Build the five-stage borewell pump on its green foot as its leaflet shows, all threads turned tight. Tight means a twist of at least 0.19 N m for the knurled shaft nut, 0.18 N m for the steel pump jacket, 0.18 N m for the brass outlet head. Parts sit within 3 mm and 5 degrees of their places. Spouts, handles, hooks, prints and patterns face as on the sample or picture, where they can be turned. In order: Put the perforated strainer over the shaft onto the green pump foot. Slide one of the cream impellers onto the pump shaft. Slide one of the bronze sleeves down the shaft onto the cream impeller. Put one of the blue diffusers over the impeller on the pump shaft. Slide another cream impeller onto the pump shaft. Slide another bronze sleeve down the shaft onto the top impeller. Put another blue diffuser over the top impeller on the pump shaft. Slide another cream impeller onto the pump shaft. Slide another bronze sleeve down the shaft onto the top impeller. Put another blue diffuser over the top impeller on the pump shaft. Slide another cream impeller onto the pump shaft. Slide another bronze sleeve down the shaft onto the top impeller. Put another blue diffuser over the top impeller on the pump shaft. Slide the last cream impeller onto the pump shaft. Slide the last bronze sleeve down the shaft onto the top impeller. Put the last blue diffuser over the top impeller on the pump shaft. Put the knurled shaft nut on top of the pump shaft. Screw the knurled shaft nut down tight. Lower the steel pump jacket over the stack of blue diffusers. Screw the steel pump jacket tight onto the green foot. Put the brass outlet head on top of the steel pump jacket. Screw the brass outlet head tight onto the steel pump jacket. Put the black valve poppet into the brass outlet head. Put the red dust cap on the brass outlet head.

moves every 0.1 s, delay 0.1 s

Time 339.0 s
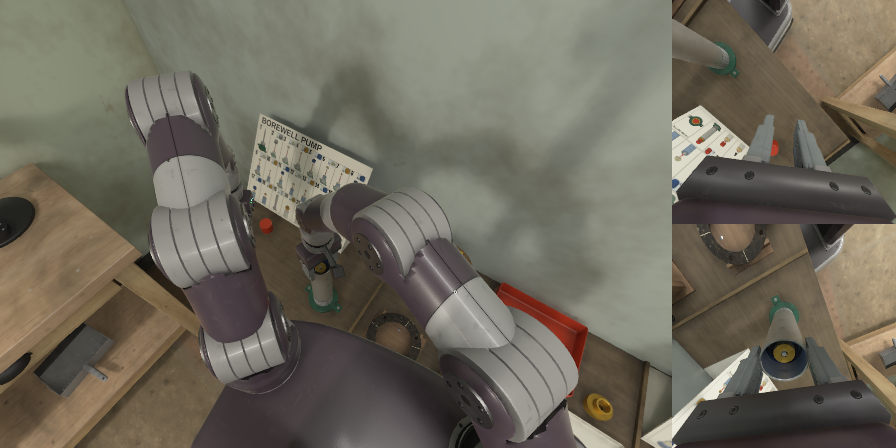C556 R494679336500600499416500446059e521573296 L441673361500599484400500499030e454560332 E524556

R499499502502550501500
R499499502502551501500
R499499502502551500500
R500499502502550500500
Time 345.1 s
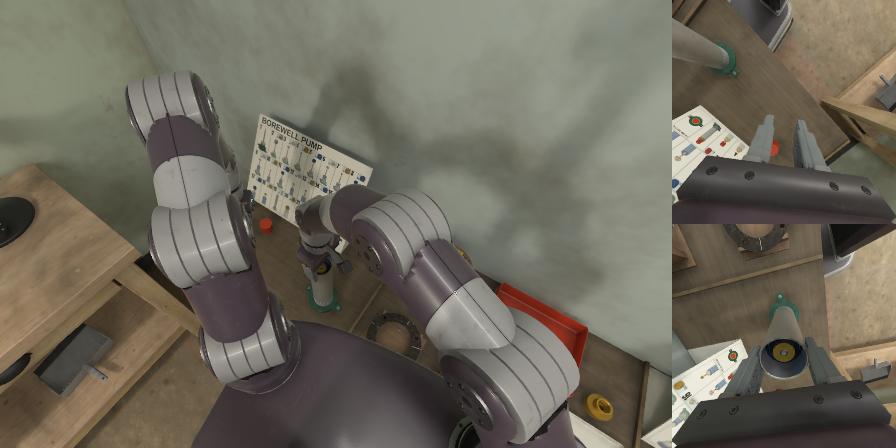C556 R493680337500600500431500428058e521573296 L441673361500599484400500499030e454559332 E524556

R500499500501550501500
R500499500501550501500
R500499500501551501500
R500499500502551501500
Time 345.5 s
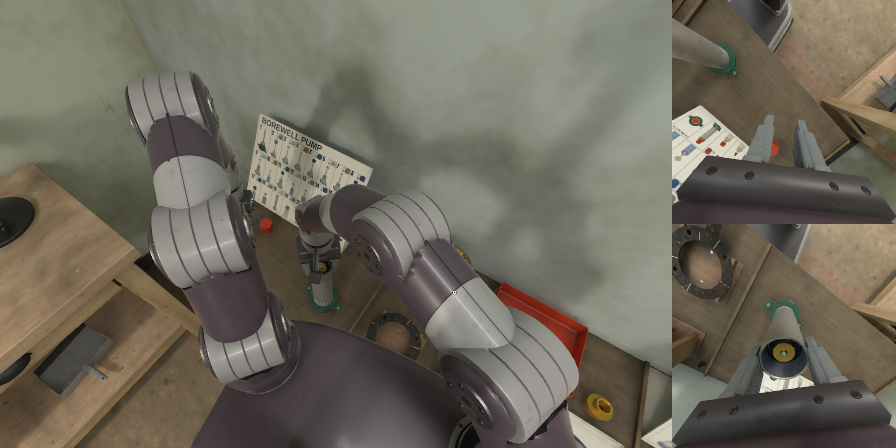C556 R493680337501600500400501495058e521574296 L441673361500599484400500499030e454559332 E524556

R499499500502550501500
R499499500502551501500
R499499500502551501500
R499499500502545501500
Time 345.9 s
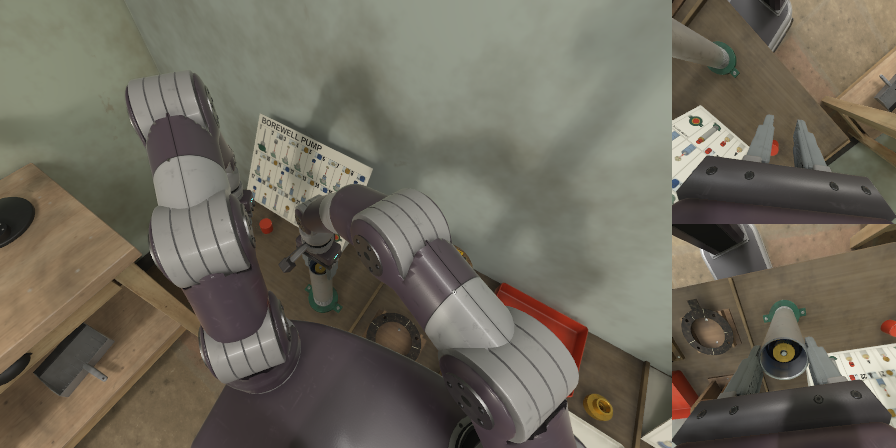C556 R493680337500600500424501565058e521574296 L441673361500599484400500499030e454560332 E524556

R499499500501537501500
R499499500501522502500
R499499500501515502500
hold
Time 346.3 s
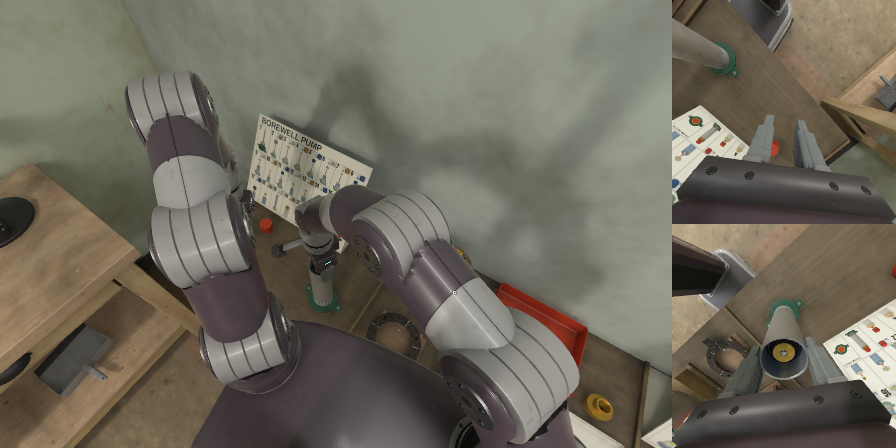C556 R493680337501600500456500590059e521574296 L441673361500599484400500499030e454560332 E524556

hold
R499499500501508501524
hold
R500499499501506501500
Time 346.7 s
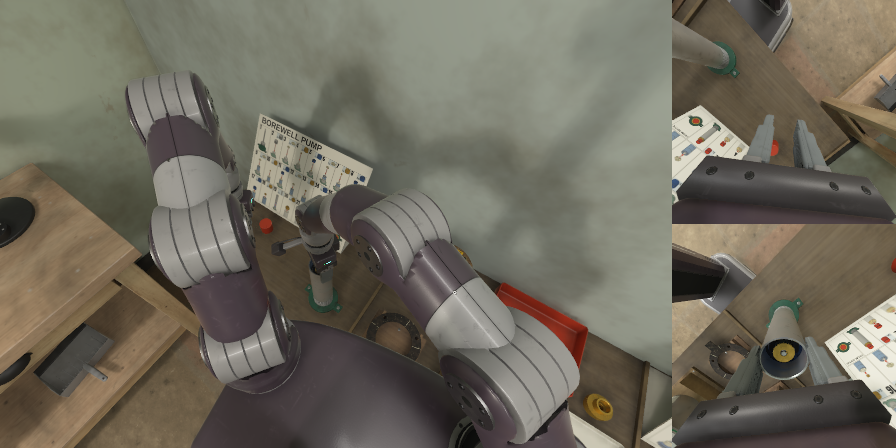C556 R493680337500600500460500592068e521574296 L441673361500599484400500499030e454560332 E524556

hold
hold
hold
hold
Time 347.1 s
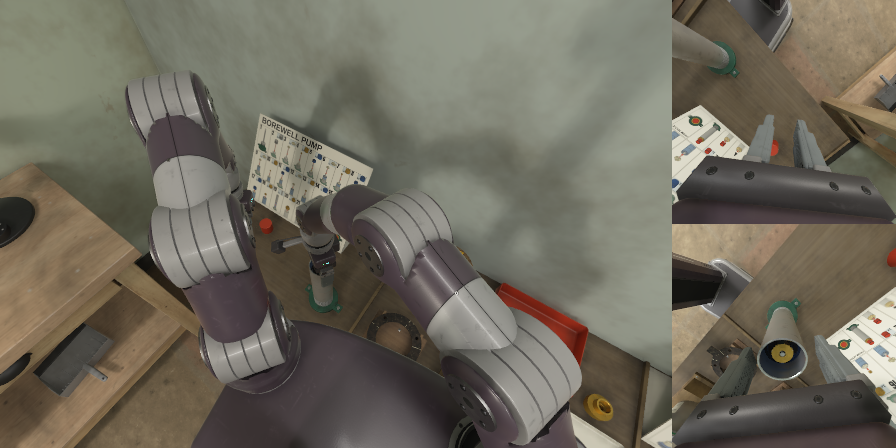C556 R493680337500600501464499593083e522573295 L441673360500599484400500499030e454559332 E524556

R500500499
hold
R500498499
R501491498
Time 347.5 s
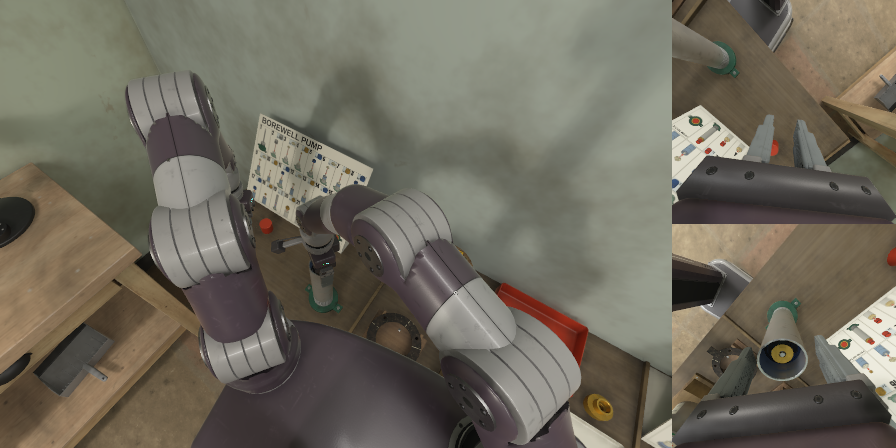C556 R493680337500600501465499594083e521573295 L441673360500599484400500499030e454559332 E524556

R503484497500499500500
R511477494500498500500
R521473490500496499500
R535479484500492499500
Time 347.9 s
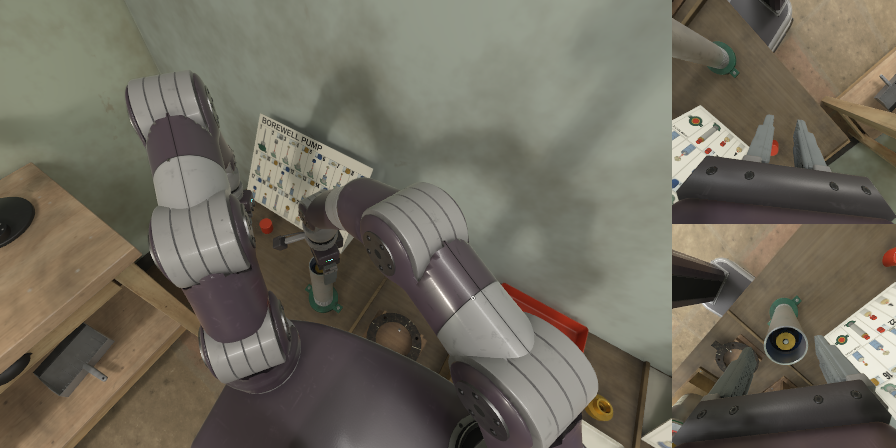C556 R496673335499600501463499593083e524569293 L442673360500599484400500499030e455559332 E524556

R546490480500490500500
R551495478499489500500e526477492 Le499501499
R552495478499488499496
R552495478500488499500
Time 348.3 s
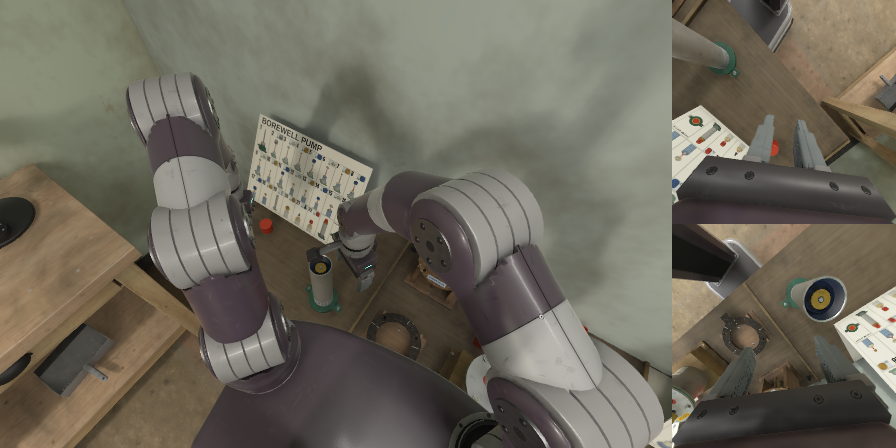C556 R515669328499600501449499586083e534558288 L441673361500599484400500499030e454560332 E524556

R552496478500489499500
R552496477499489499500
R552495478499488499500
R552495478500488499500
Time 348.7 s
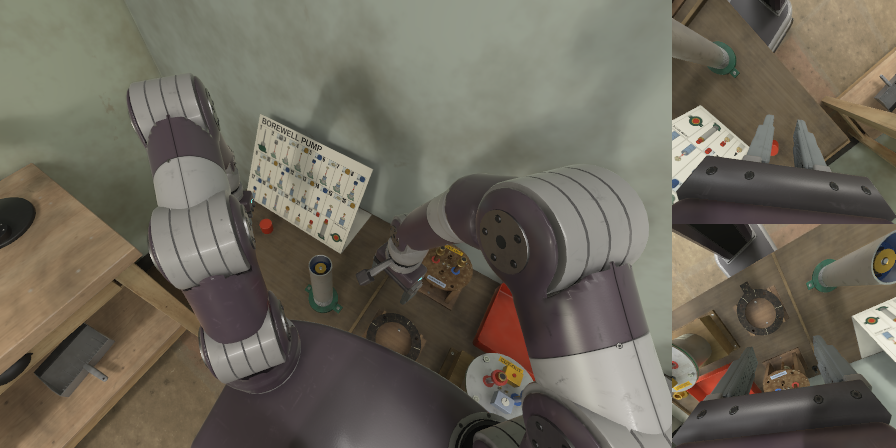C556 R537667319499600501435499576079e546551283 L441673361500599484400500499030e454560332 E524556

R552495478500488498500
R552496478500489498500
R553496477499489499500
R553495477499488499500
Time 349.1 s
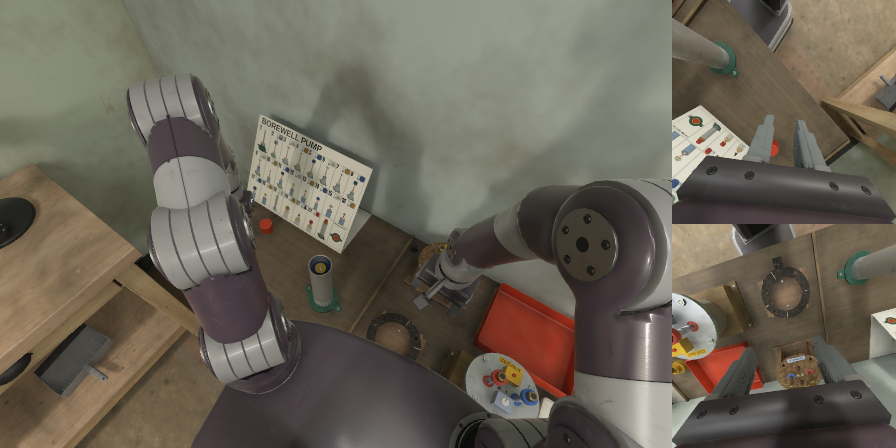C556 R559665310499600501423498564079e558546277 L441673361500599484400500499030e454560332 E524556

R552495478500488498500
R553495477500489498500
R553496477499489498500
R554495477499488499500
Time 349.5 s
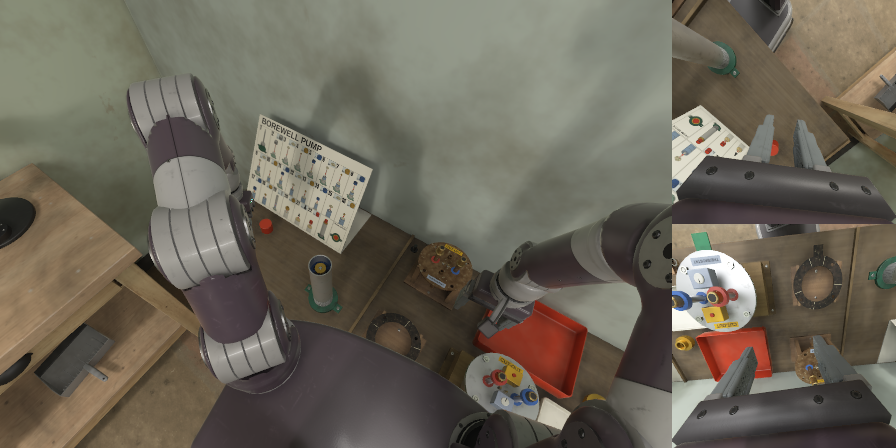C556 R581663301499600501413498550079e569544271 L441673361500599484400500499030e454560332 E524556

R553495478500488499500
R552495477500489498500
R552495477499489498500
R553496477499488498500
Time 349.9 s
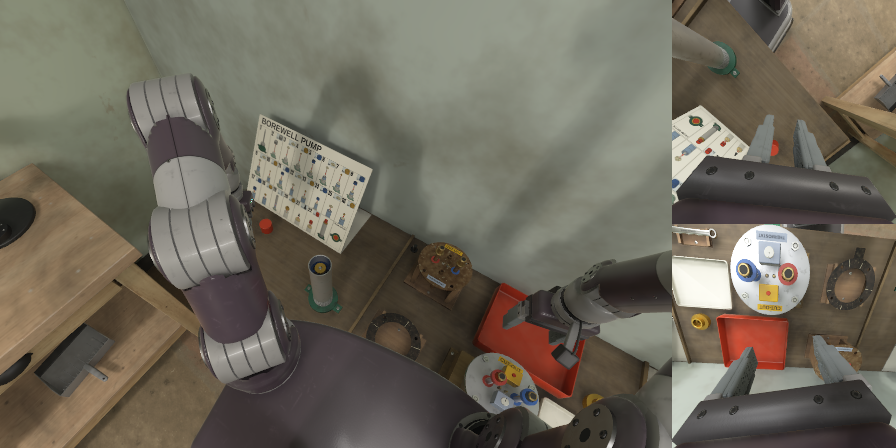C556 R603661292499600502406498534079e579543265 L441673361500599484400500499030e454560332 E524556

R553497478499488498500
R552501478499489499500
R551508478499490499500
R548519479499491498500
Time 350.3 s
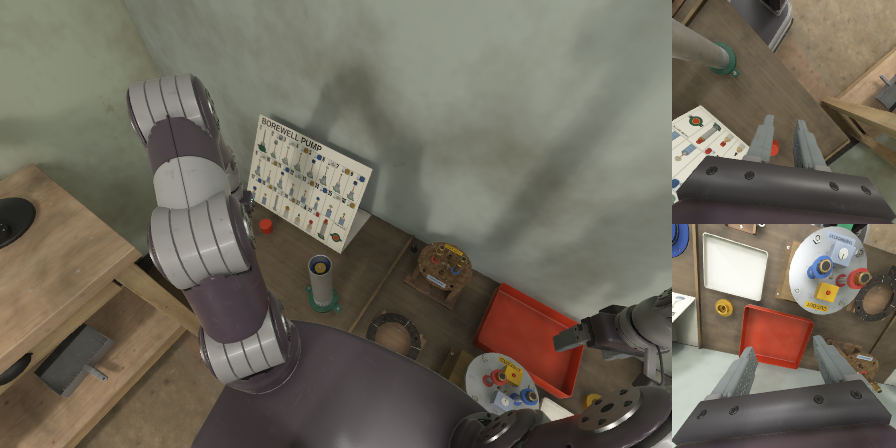C556 R625661283499600501402498518079e590546261 L441673361500599484400500499030e454560332 E524556

R543528481499493498500
R537537484500495499500
R532543486500496499500
R529545487500497498500
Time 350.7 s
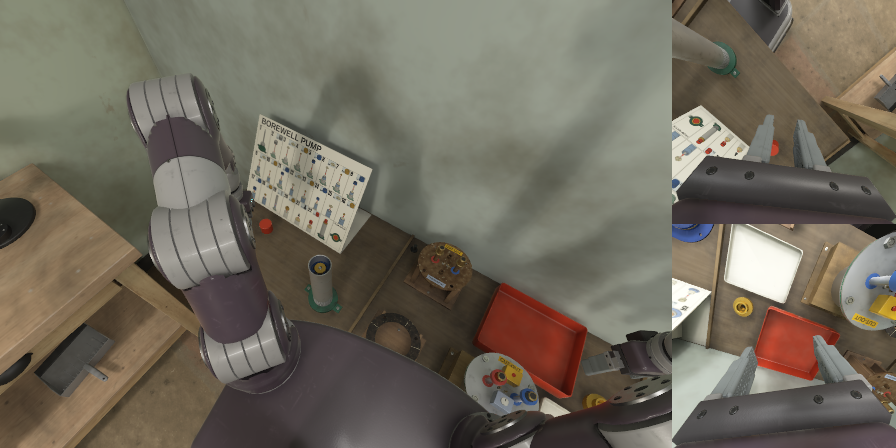C556 R642674276499600501400498508079e606557260 L441673361500599484400500499030e454560332 E524556

R527547487500497498500
R527547487500498499500
R527547488500498499500
R527547488500497499500
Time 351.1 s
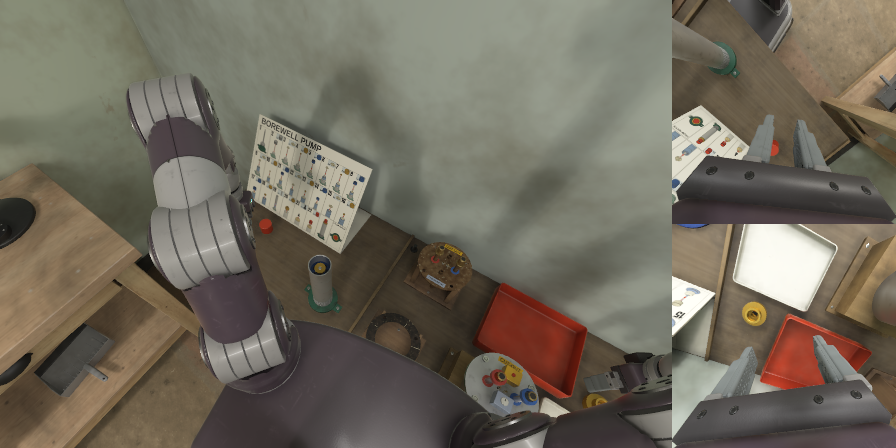C556 R654695270499600501400499504079e620574259 L441673361500599484400500499030e453560332 E524556

R527546488500497499500
R525543489500498498500
R522540489500498498500
R516529492
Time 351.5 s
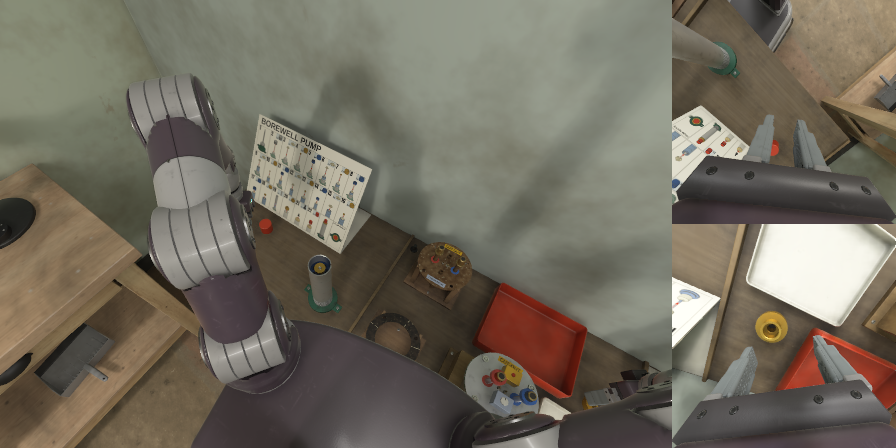C556 R665714266499600501400499500079e629595257 L441673361500599484400500499030e453560332 E524556

R511519495500499499500
R506509497
hold
hold
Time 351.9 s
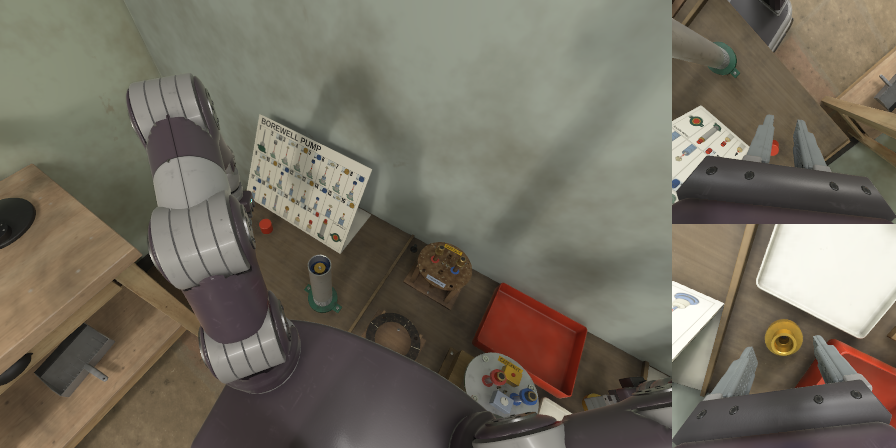C556 R669721264499600501400499499079e632606255 L441673361500599484400500499030e453560332 E524556

hold
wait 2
R499499500
R498499501
hold
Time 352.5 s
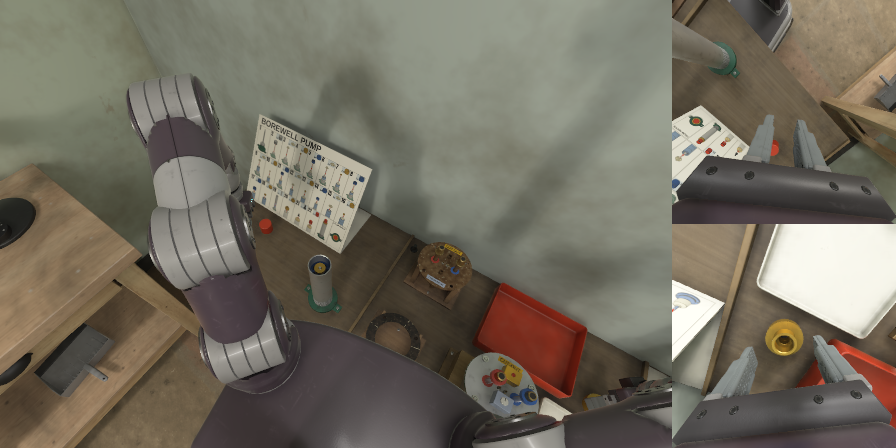C556 R669721264500600501400500499079e632606255 L441673361500599484400500499030e453560332 E524556

hold
hold
R500504497
R500509495499499499500
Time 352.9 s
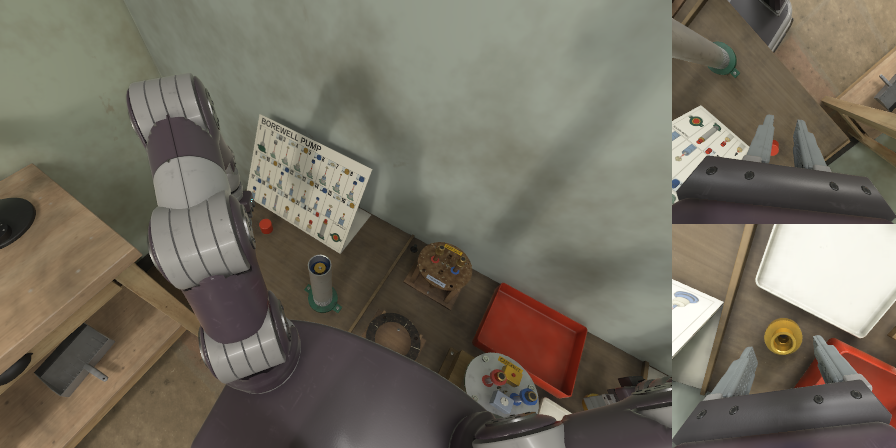C556 R669721264500600501400500499079e632606255 L441673361500599484400500499030e453560332 E524556

R499514496
R499516498500500500500
R500514499
R499512499
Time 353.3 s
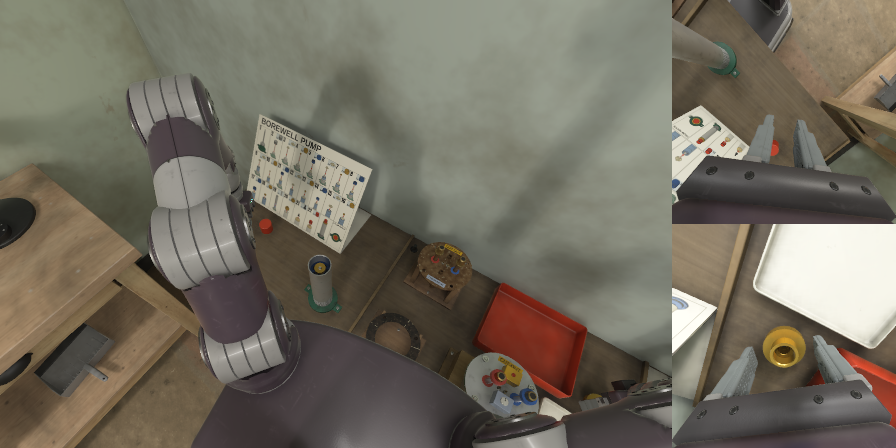C556 R669728263500600500400500498079e632611255 L441673361500599484400500499030e453560332 E524556

R499506500
hold
R500499499
R499499499500500500475
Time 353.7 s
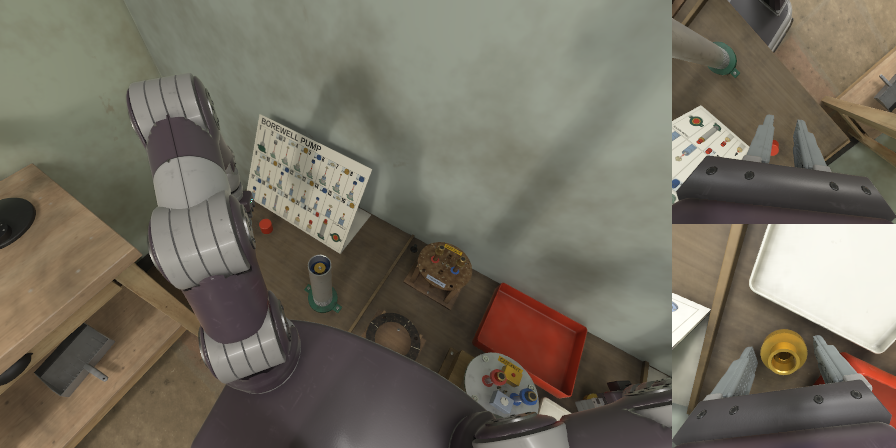C556 R669731263500600500400500498079e632615255 L441673361500599484400500499030e453560332 E524556

hold
hold
hold
R500498500
R500492500
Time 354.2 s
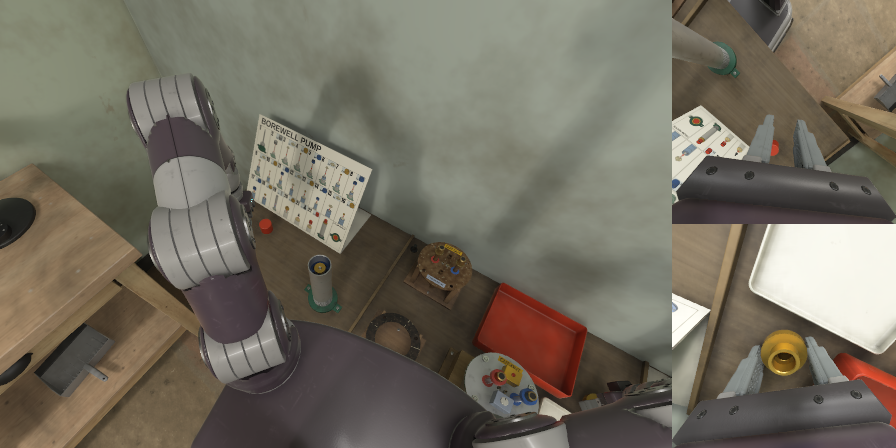C556 R669731263500600500400500498059e632615255 L441673361500599484400500499030e453560332 E524556

R500482500
R498468499500497500500
R496455499500493500500
R493447499500489500500
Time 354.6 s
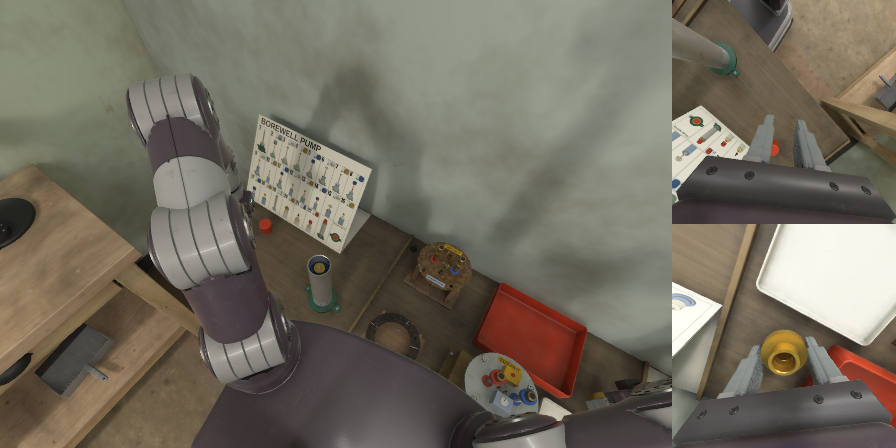C556 R668722263500600500400500495059e631608255 L441673361500599484400500499030e453560332 E524556

R492444500500486500500
R491443500500485500500
R491443499500485501500
R491444499500485501500
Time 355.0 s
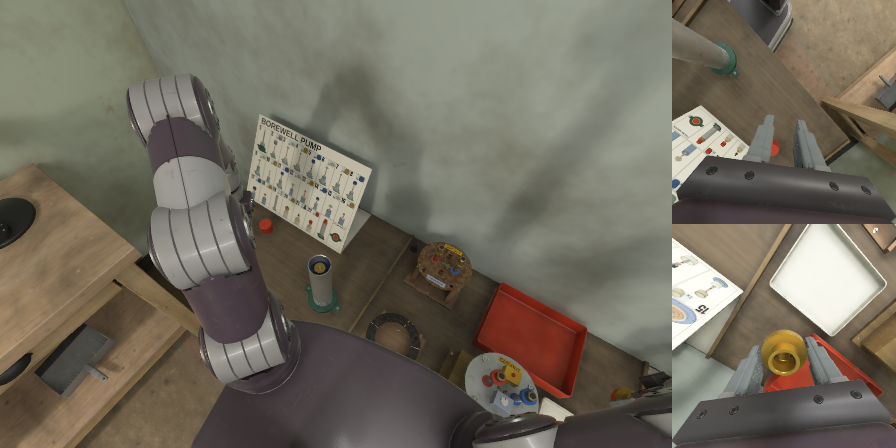C556 R665698263501600500403501475059e627586254 L441673361500599484400500499030e453560332 E524556

R492444499500485500500
R491444499499485500500
R489444500499484501500
R484449502500483501500
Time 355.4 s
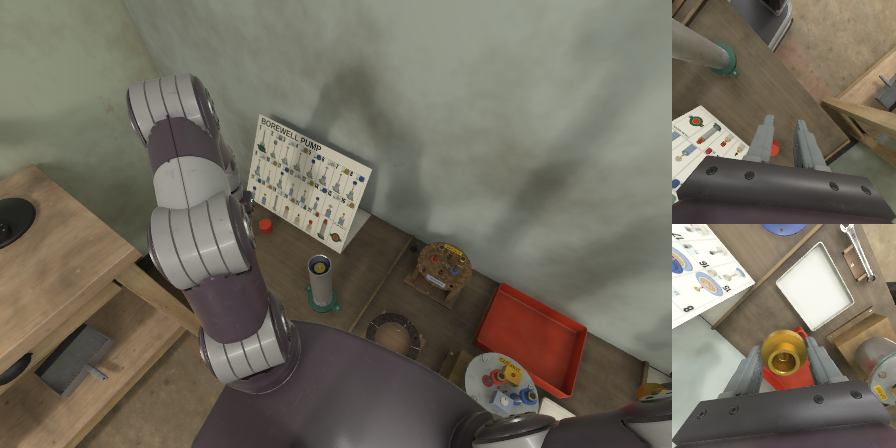C556 R662675263501600500411501454059e618567253 L441673361500599484400500499030e453560332 E524556

R478455505500482501500
R469466508500481500500
R463477511500481500500
R458487513500481501500
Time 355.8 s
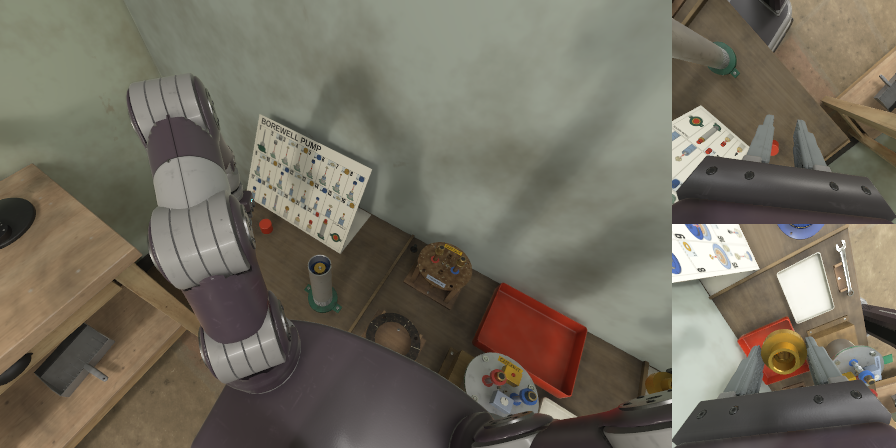C556 R651659266501600500426501432059e606553253 L441673361500599484400500499030e453560332 E524556

R454493515500481501500
R452498516500481501500
R452498516500481501500
R451499516500481501500
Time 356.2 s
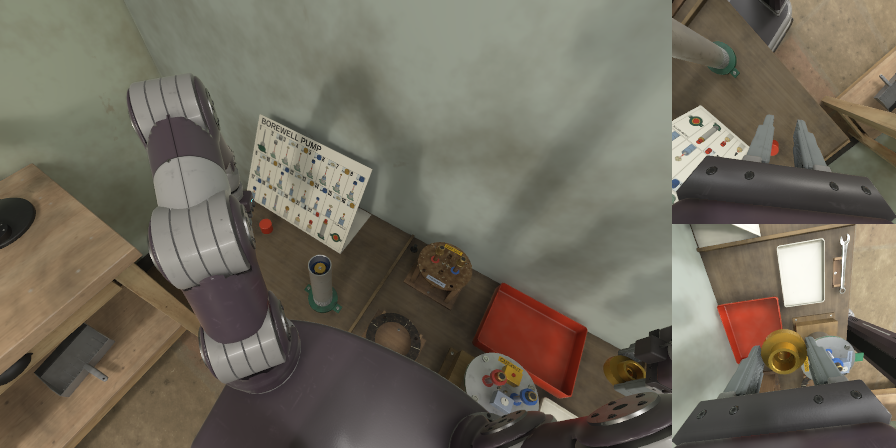C556 R632657273501600500448500414059e593546255 L441673361500599484400500499030e454560332 E524556

R451499516500481501500
R451499516501480501500
R451498516501480501500
R452498515500481501500
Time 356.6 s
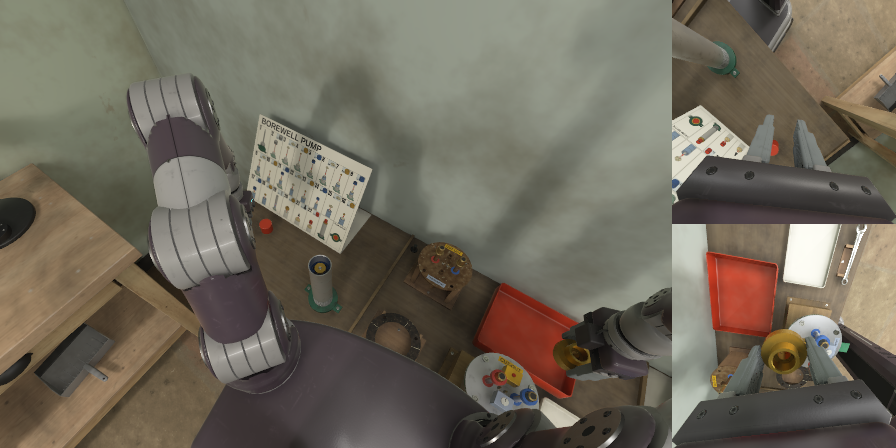C556 R611657280501600500475500403059e582542257 L441673361500599484400500499030e454560332 E524556

R452498515500481501500
R451499516501481501500
R450499516501481501500
R450499517500481501500
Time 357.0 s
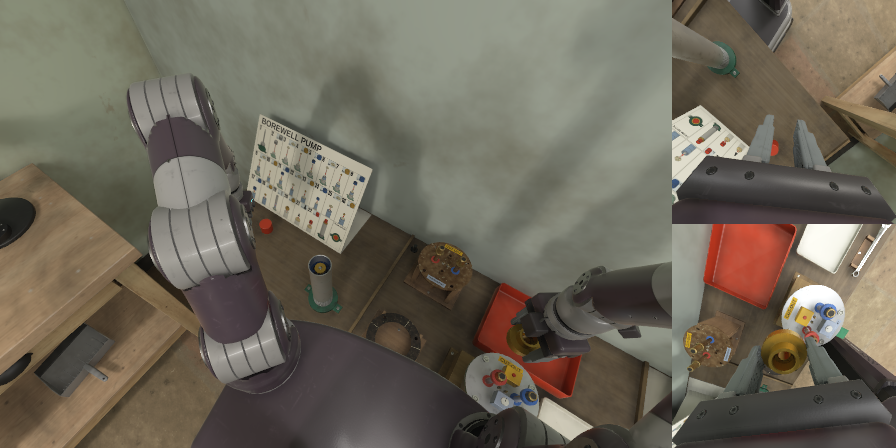C556 R591657287501600500502500400059e571540258 L441673361500599484400500499030e454560332 E524556

R449500517500481501500
R449501517500482502500
R448502518501483502500
R448503519501484502500
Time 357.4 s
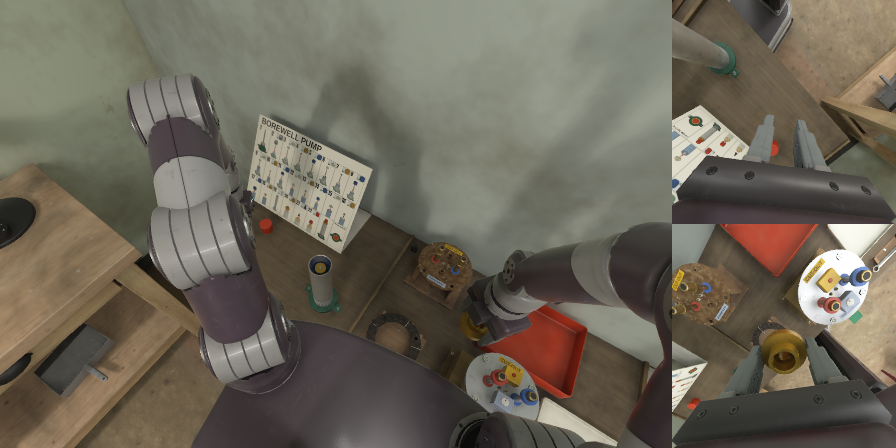C556 R570657295501600499529499404059e563539261 L441673361500599484400500499030e454560332 E524556

R448504518500486501500
R448505518500488501500
R449506519500488502500
R448506519500488502500
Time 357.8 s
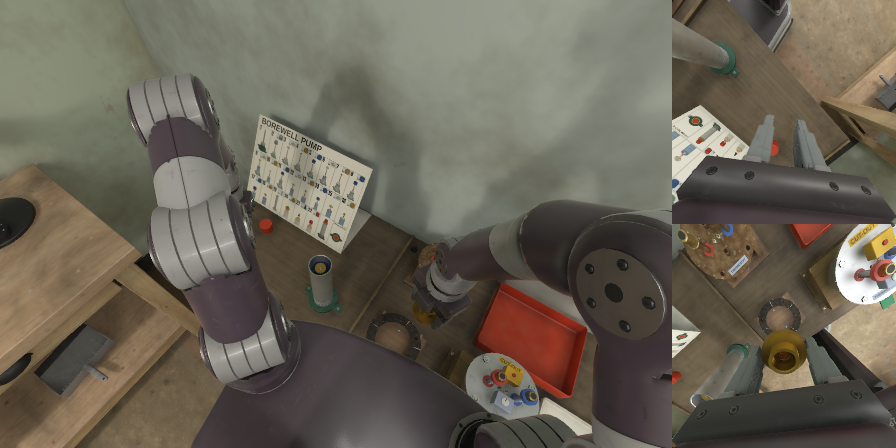C556 R548660304502600499548499412059e554542268 L441673361500599484400500499030e454560332 E524556

R448506519501489501500
R448506519501489501500
R449506519500488501500
R449506519500489501500
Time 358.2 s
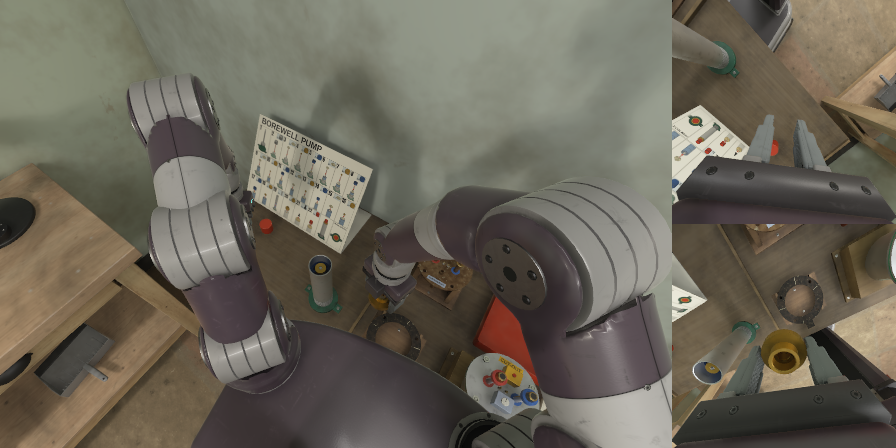C556 R526663312501600500562499422059e543547276 L441673361500599484400500499030e454560332 E524556

R449506519501489501500
R449506519501489501500
R449506519500488501500
R452506517500489501500
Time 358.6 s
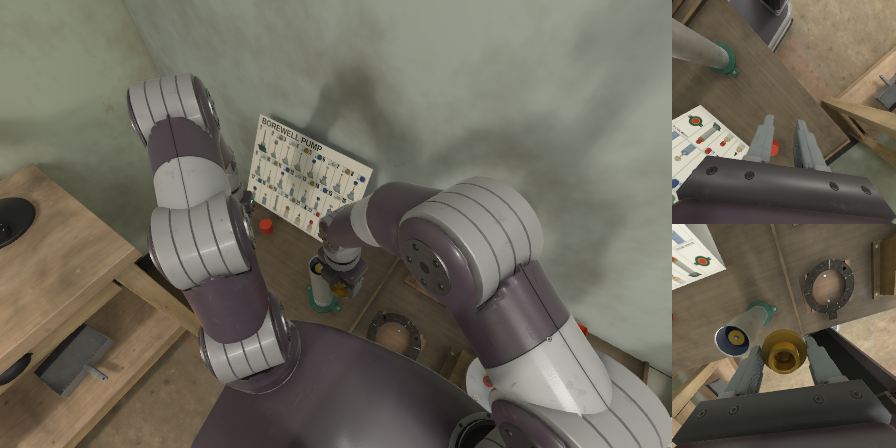C556 R504667321502600499574498433059e530555283 L441673361500599484400500499030e454560331 E524556

R457505515501490501500
R468503512501493501500
R479501507501496501500
R490500502501498501500
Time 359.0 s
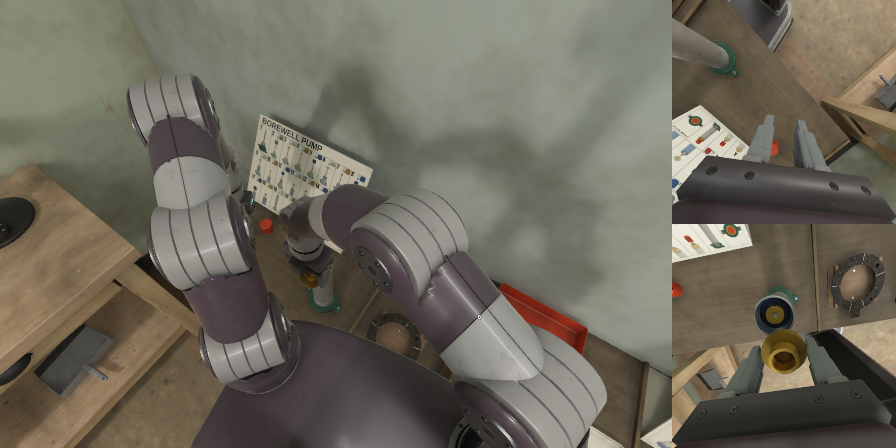C556 R488669327501600500582499443059e521564287 L442673360500599484400500499030e455560331 E524556

R497499500500499501500
hold
hold
hold
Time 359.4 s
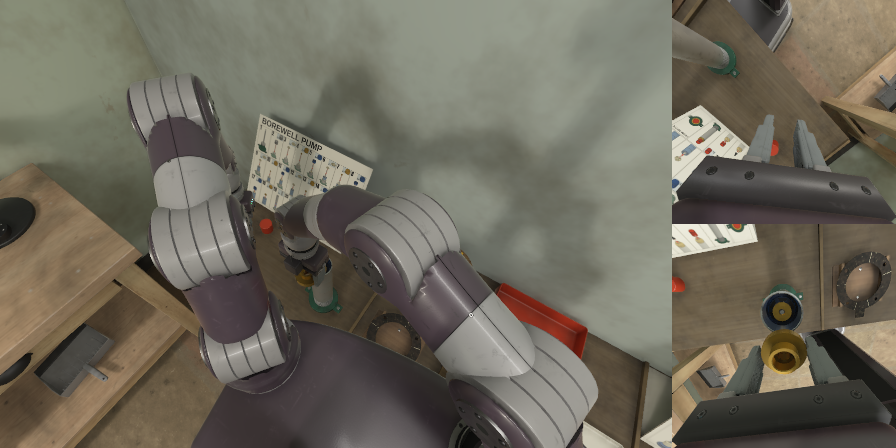C556 R486670328500600500583500444059e519565288 L441673360500599484400500499030e455560331 E524556

hold
R501498498
hold
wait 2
R506496505
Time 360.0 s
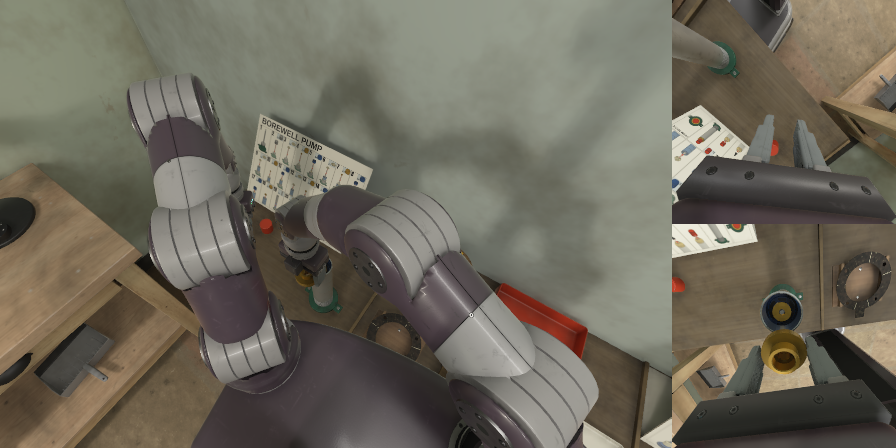C556 R486670328500600500583500444059e519565288 L441673360500599484400500499030e455560331 E524556

R512496512
R516497516
R517499517501500500500
R513502512
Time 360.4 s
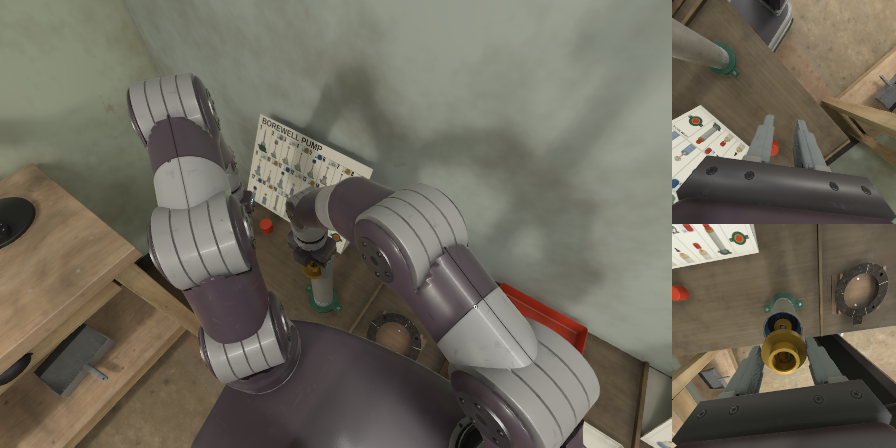C556 R491669334500600499583500444059e522566290 L441673360500599484400500499030e455560331 E524556

R507504505
R502505500
R500505499
R501503499
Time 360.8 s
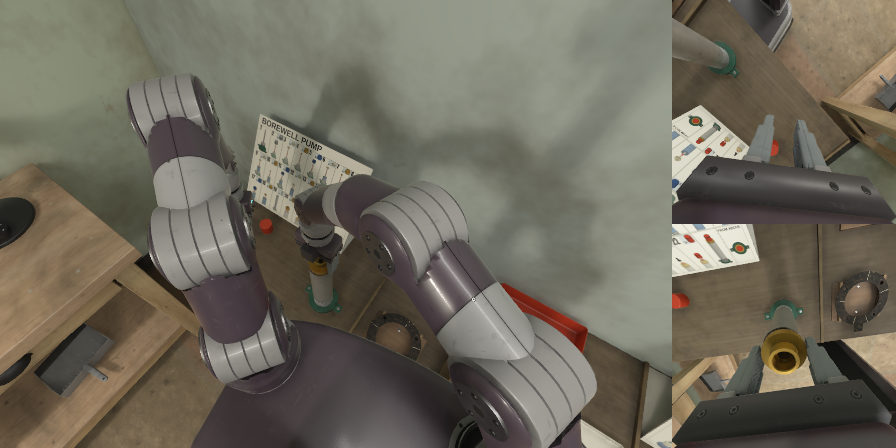C556 R494672336500600500583500444058e523568293 L441673360500599484400500499030e455560331 E524556

R502501498
hold
hold
R502501498500513500500
R501501498500528500500
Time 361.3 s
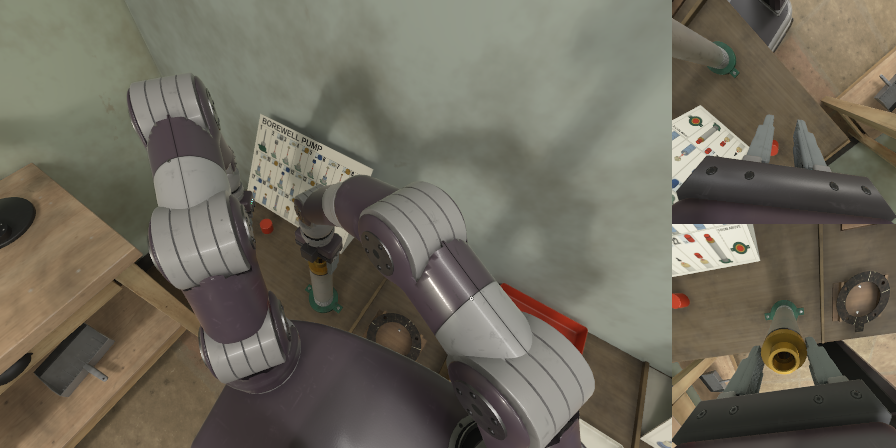C556 R494672337500600500583500444059e523568293 L442673361500599484400500499030e455560332 E524556

R501501498500541500500
R501501498500549501500
R501501498500552501500
R501501498500553501500
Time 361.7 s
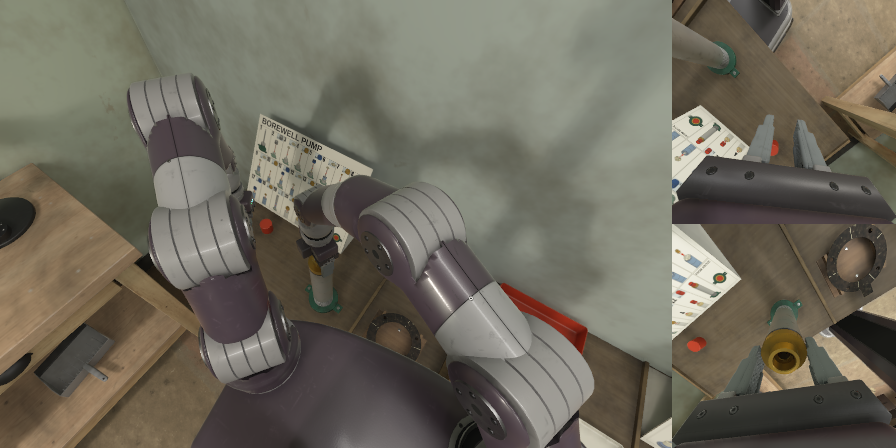C556 R494672337500600500541500409059e523568293 L441673361500599484400500499030e455560332 E524556

R501501498500554500500
R501501499500553500500
R501501499500553500500
R501501499500554500500
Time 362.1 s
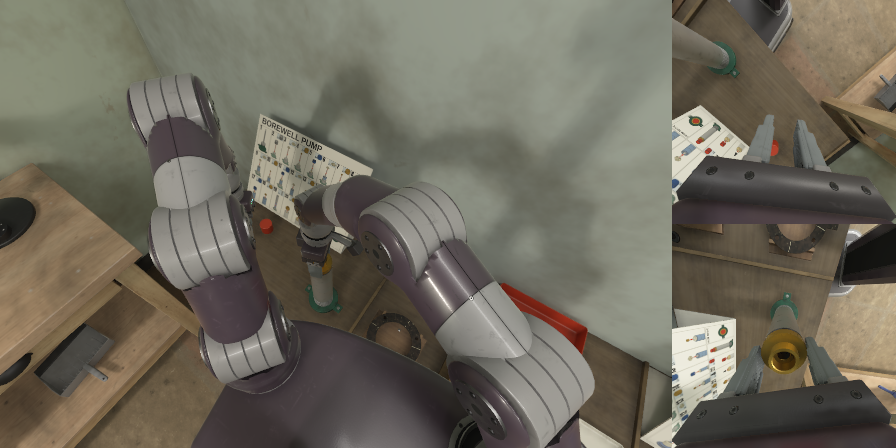C556 R494672337500600500463500407059e523568294 L441673361500599484400500499030e455560332 E524556

R501501499500554500500
R501501499501554500500
R501501499501553500500
R501501499500554500500
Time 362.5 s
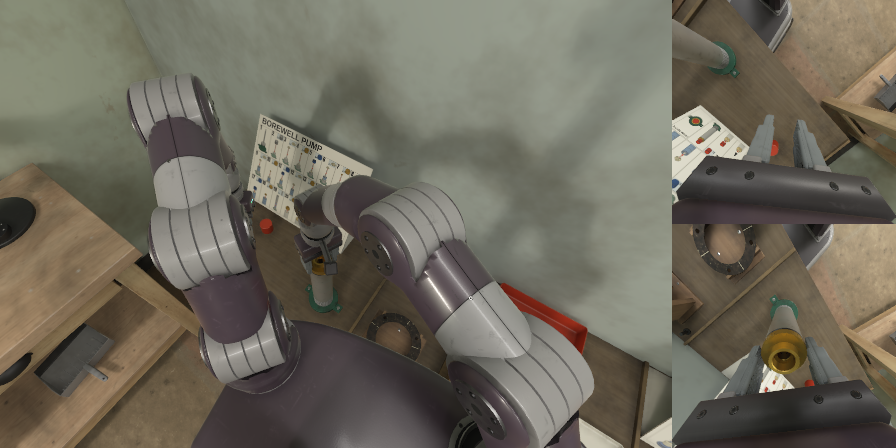C556 R494672337500600500408500461059e523568294 L441673361500599484400500499030e455560332 E524556

R501501500500553501500
R501501500501554501500
R501501500501554501500
R501501500501554501500
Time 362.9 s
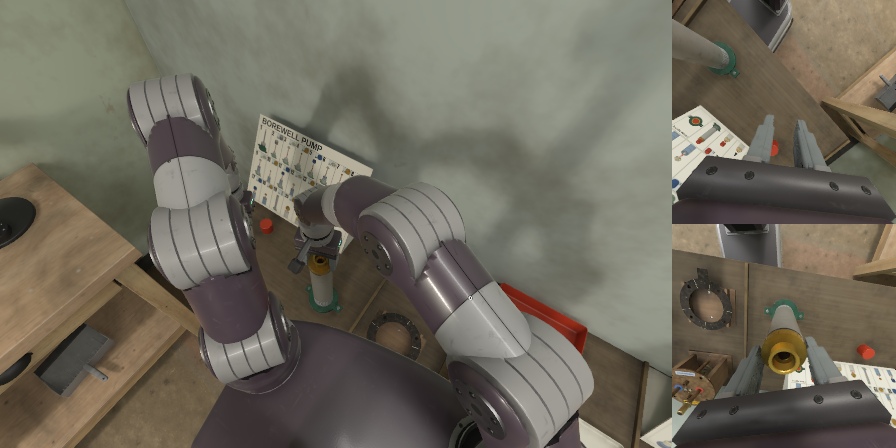C556 R494672337500600500408500539059e523569294 L441673361500599484400500499030e455560332 E524556

R501501500501553501500
R501501500501554501500
R501501499501554501500
R501501499501554501500
